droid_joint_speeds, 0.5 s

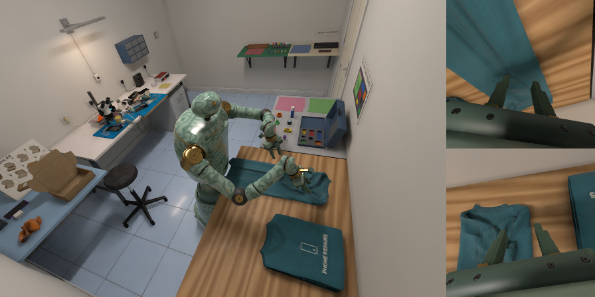R joints 67 14 -43 83 61 -106 -113, 678 -110 939, 58 8 -81, 12 -99 -1, 49. L joints 76 30 -63 119 107 -129 -98, 476 90 942, 29 -10 -95, 64 76 12, 40. Torso joints 268. Base. Camera 603 -855 1884, -34 66 -67, 93 34 -14

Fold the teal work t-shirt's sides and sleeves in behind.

[0.05, -0.03, -0.03, -0.22, -0.11, 0.23, -0.17, 0.55, -0.15, -0.19, 0.25, -0.61, -0.74, 0.42, -0.41, 0.61, 0.000, 0.000, 0.000, 0.000]
